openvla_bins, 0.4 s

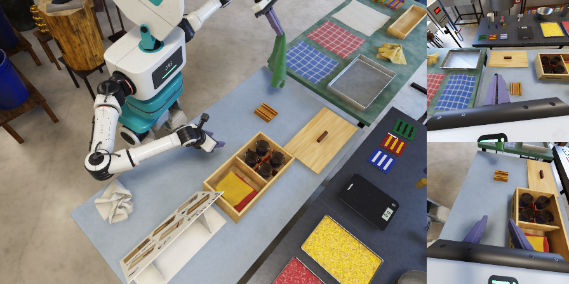R 13 -11 1227, 42 4 91, 72 60 -35, 61. L 303 -497 1277, 57 72 41, -55 70 -46, 2. Base. Camera 1211, 4 -54 -84

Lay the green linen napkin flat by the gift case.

127 118 133 141 138 122 121 109 141 116 127 148 161 2 128 128 128
